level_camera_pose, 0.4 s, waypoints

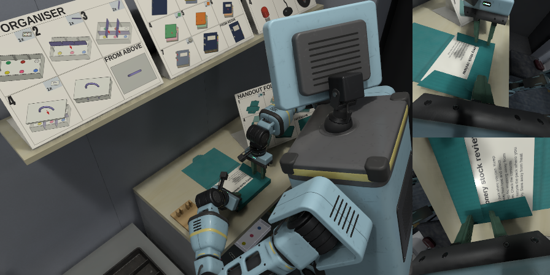R 162 1028 990, 5 100 -5, -70 7 71, 36. L 60 999 849, 51 61 60, 76 0 -65, 0. Base. Camera 1063, -4 63 77, 100 6 0
R540757497505600495430507571036 L515750462551561560576500435000 B500500500

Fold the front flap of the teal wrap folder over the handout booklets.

R541757497505600494430507571036 L515755462551561560576500435001
